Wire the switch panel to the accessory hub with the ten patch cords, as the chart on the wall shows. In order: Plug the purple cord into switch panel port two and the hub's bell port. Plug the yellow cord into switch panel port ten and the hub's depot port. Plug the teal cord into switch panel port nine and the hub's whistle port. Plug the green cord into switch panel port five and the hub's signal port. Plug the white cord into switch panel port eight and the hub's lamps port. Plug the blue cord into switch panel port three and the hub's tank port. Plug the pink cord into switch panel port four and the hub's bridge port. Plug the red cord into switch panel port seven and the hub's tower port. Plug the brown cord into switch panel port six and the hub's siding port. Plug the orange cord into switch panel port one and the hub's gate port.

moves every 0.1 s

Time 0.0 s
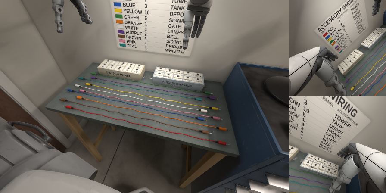C546 R542547373500600500544500590104t509490633i525612635m507613635r489613631e596510293 L438535375500600500456500410104t509510633i525388635m507387635r489387631e371536308 E527545

R501499498 L500499498
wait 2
R500500499e499500502 Le500499500
Re500498502 Le499498500
hold
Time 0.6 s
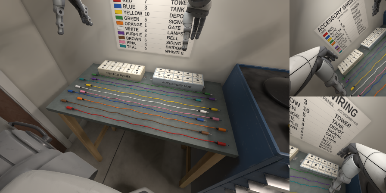C546 R542549374500600500544500590104t509490633i525612635m507613635r489613631e597511293 L438536375500600500456500410104t509510633i525388635m507387635r489387631e371538308 E527545

Re501497502 L501500498e499498500
R501499498e501496503 Le499498500
Re501494503 Le498498500
Re501495503 Le498498500
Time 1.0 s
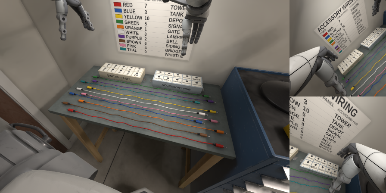C546 R542553373500600500544500590104t509490633i525612635m507613635r489613631e598514294 L438541375500600500456500410104t509510633i525388635m507387635r489387631e370542308 E527545

Re501494503 Le498497500
Re501494503 Le498497499
Re501493503 Le498496499
Re501492503 Le498495498
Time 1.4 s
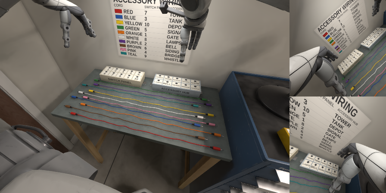C546 R542561373500600500544500590104t509490633i525612635m507613635r489613631e599517295 L438548375500600500456500410104t509510633i525388635m507387635r489387631e369548308 E527545

Re501492503 Le498495498
Re501493504 Le498496498
Re501492504 Le498495498
Re501491504 Le498494497
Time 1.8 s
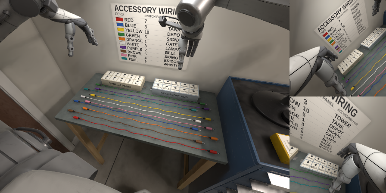C546 R542569373500600500544500590104t509490633i525612635m507613635r489613631e600522296 L438557375500600500456500410104t509510633i525388635m507387635r489387631e369555307 E527545

Re500491503 Le498493496
Re500492503 Le499494496
Re500492503 Le499494496
Re500491503 Le499493496
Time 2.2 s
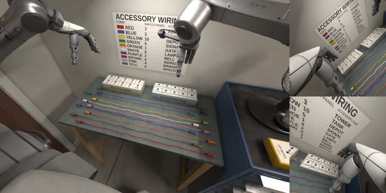C546 R542578373500600500544500590104t509490633i525612635m507613635r489613631e601526296 L438566375500600500456500410104t509510633i525388635m507387635r489387631e368561305 E527545

Re500492503 Le499492496
Re499492503 Le499492495
Re499492503 Le499492496
Re499493503 Le500493496
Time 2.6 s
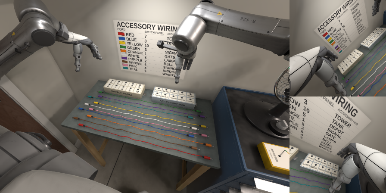C546 R542587373500600500544500590104t509490633i525612635m507613635r489613631e601531297 L438575375500600500456500410104t509510633i525388635m507387635r489387631e367566303 E527545

Re499492503 Le500492495
Re499491503 Le500491495
Re499491503 Le500491494
Re498491503 Le500490494
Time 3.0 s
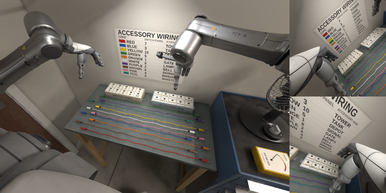C546 R542597373500600500544500590104t509490633i525612635m507613635r489613631e601536298 L439584375500600500456500410104t509510633i525388635m507387635r489387631e367573300 E527545

Re498491503 Le500490495
Re498493502 Le500491495
Re498493502 Le501492496
Re498494502 Le501493497
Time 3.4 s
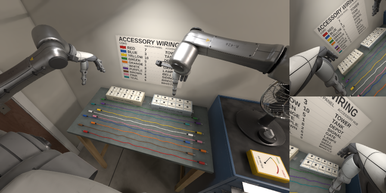C546 R542605373500600499544500590104t509490633i525612635m507613635r489613631e601541299 L438593375500600500456500410104t509510633i525388635m507387635r489387631e367577297 E527545

Re498495502 Le501494497
Re498496502 L500498498e501495498
R500497499e498496502 Le501495498
Re498497501
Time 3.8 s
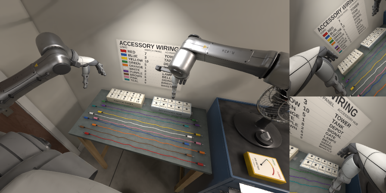C546 R542610373500600500544500590104t509490633i525612635m507613635r489613631e601544299 L438598375500600500456500410104t509510633i525388635m507387635r489387631e367580296 E527545

Re498498501 Le501496500
Re498499501 Le501497500
hold
hold
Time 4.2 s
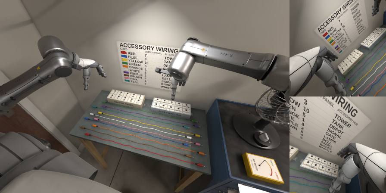C546 R542612373500600500544500590104t509490633i525612635m507613635r489613631e601545299 L438600375500600500456500410104t509510633i525388635m507387635r489387631e367581295 E527545

hold
hold
hold
B499506504
B497517512
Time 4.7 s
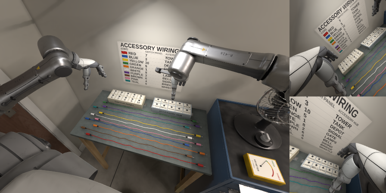C546 R542612373500600500544500590104t509490633i525612635m507613635r489613631e600544299 L438600375500600500456500410104t509510633i525388635m507387635r489387631e366581295 E527545

B495529520
B493539528
B491546534
B490550536
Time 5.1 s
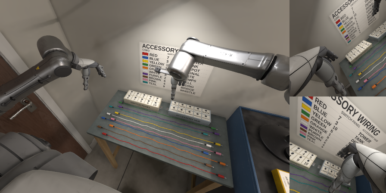C546 R542612373500600500544500590104t509490633i525612635m507613635r489613631e604544297 L438600375500600500456500410104t509510633i525388635m507387635r489387631e371581295 E527545

L500498498 B490550536
B490547534
B492540530
B494531523
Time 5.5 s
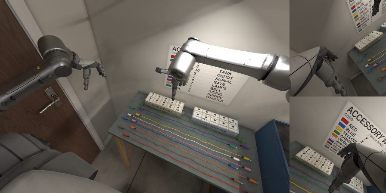C546 R543612373501600500544500590104t509490633i525612635m507613635r489613631e605544297 L439600375500600500456500410104t509510633i525388635m507387635r489387631e371581295 E527545

B497519514
hold
hold
hold
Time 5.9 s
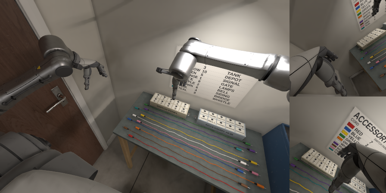C546 R543612373500600500545500590104t509490633i525612635m507613635r489613631e602544299 L439600375500600500455500410104t509510633i525388635m507387635r489387631e367581295 E527545

hold
hold
hold
hold
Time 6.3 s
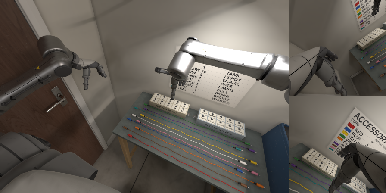C546 R542612373500600500544500590104t509490633i525612635m507613635r489613631e601544299 L438600375500600500456500410104t509510633i525388635m507387635r489387631e368581295 E527545

hold
hold
hold
E496501
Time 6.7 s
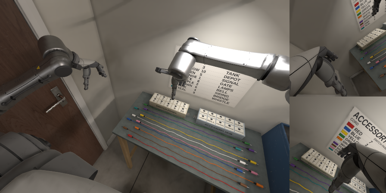C546 R542612373500600500544500590104t509490633i525612635m507613635r489613631e601544299 L438600375500600500456500410104t509510633i525388635m507387635r489387631e367581295 E527545

E476508
E447518
E419527
E407531
